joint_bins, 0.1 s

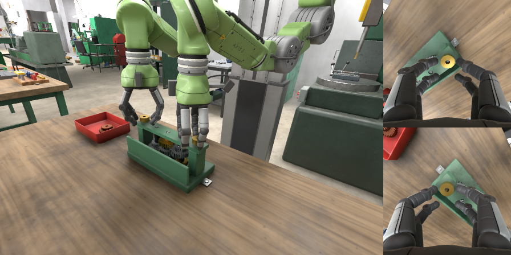R joints -14 -4 60 53 127 139 4, 519 -92 962, 0 0 -100, -72 69 0, 35, tips 18 -25 147, 18 25 147, -18 24 146, -18 -25 146. L joints -15 1 50 60 123 144 6, 522 78 962, 0 0 -100, 68 74 0, 34, tips 19 25 147, 18 -25 146, -18 -25 147, -18 25 147. Torso joints 798. Base. Camera 832 311 1176, -72 -54 -44, -61 79 3

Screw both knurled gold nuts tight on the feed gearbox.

127 122 136 124 131 125 87 70 128 128 128 128 128 128 128 128 128 128 128 128 130 132 120 134 124 133 167 69 128 128 128 128 128 128 128 128 128 128 128 128 128 128 128 128
